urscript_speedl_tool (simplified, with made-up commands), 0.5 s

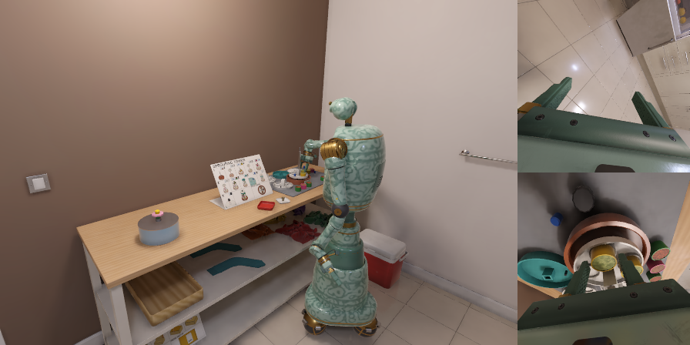R 354 668 2157, -26 94 -21, 61 -1 -79, 53. L 436 1033 1263, 49 60 -63, -29 -57 -77, 110. Base. Camera 1621, 0 30 95, 100 0 0

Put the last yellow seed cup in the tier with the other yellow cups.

right: speedl(in_tool([0.129, -0.108, -0.088, 0.19, -0.13, 0.49]), a=5)
right: rq_move(117)
left: speedl(in_tool([0.000, 0.000, 0.000, 0.00, 0.00, 0.00]), a=5)
left: rq_move(0)
set_base([0.000, 0.000, 0.000])
